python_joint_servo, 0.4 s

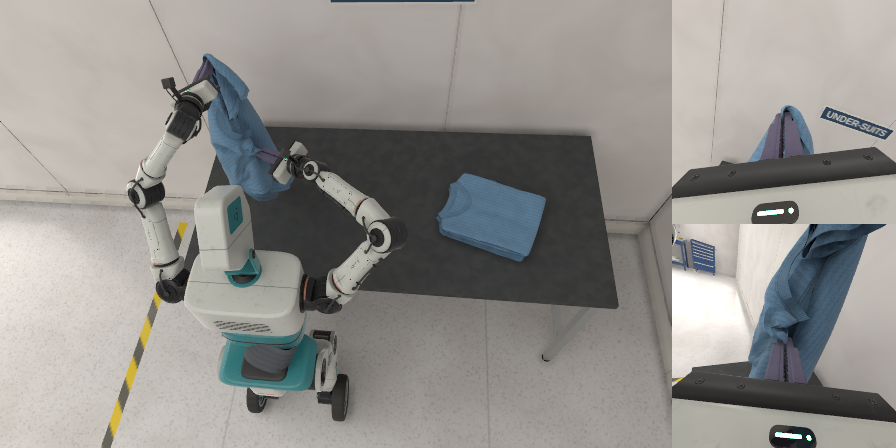R joints 166 36 -137 114 16 14 -65, 458 19 1294, 48 83 -27, 88 -45 17, 3. L joints 143 11 -64 58 -125 90 68, 530 104 1588, 99 1 -13, 7 -89 46, 4. Torso joints 314. Base. Camera -527 -461 2553, 50 14 -86, 11 -99 -9
right.servo_j([2.898, 0.631, -2.393, 1.990, 0.286, 0.249, -1.132])
right.gripper.move(0.003)
left.servo_j([2.490, 0.194, -1.116, 1.017, -2.181, 1.573, 1.189])
left.gripper.move(0.004)
torso.move(0.314)
base.move(0.000, 0.000, 0.000)

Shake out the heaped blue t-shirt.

right.servo_j([2.959, 0.711, -2.381, 1.852, -0.104, 0.476, -0.789])
right.gripper.move(0.006)
left.servo_j([2.449, 0.233, -1.077, 1.078, -2.172, 1.650, 1.431])
left.gripper.move(0.005)
